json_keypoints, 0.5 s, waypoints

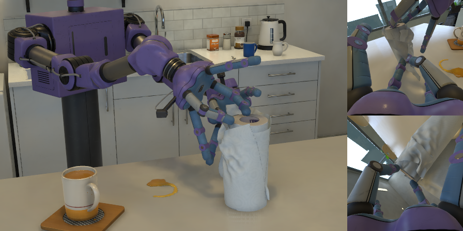R 1028 -298 1254, 88 12 -46, -14 99 1, 51, tips 0 -33 179, 146 0 158, -2 37 180, -146 0 158. L 934 -186 1175, 67 -73 -10, -59 -61 53, 0, tips 0 10 182, 116 0 177, 1 -6 182, -116 0 177. Camera 1782 -1286 1633, -67 69 -29, 72 69 -2
{"right": {"points": [922.3, -312.5, 1309.6, 1032.6, -332.5, 1254.2, 1023.0, -262.6, 1254.7], "thumb": [0.0, -33.5, 178.5], "index": [145.9, -0.2, 157.7], "middle": [-2.4, 36.6, 180.3], "ring": [-145.8, 0.1, 157.7]}, "left": {"points": [853.5, -97.7, 1186.7, 928.1, -191.9, 1180.0, 939.9, -179.7, 1169.5], "thumb": [0.0, 9.8, 181.7], "index": [115.5, 0.1, 176.9], "middle": [0.5, -6.5, 182.3], "ring": [-115.6, -0.2, 177.3]}}

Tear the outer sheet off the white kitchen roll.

{"right": {"points": [922.7, -312.2, 1304.8, 1031.4, -324.4, 1248.5, 1024.0, -270.9, 1248.5], "thumb": [0.0, -30.5, 177.5], "index": [145.8, -0.2, 157.8], "middle": [9.1, 30.1, 177.3], "ring": [-146.4, 0.1, 157.6]}, "left": {"points": [853.8, -97.9, 1186.5, 928.4, -192.2, 1179.8, 940.2, -179.9, 1169.2], "thumb": [0.0, -25.3, 156.3], "index": [114.9, 0.1, 177.2], "middle": [0.3, 43.2, 143.7], "ring": [-115.2, -0.2, 177.5]}}
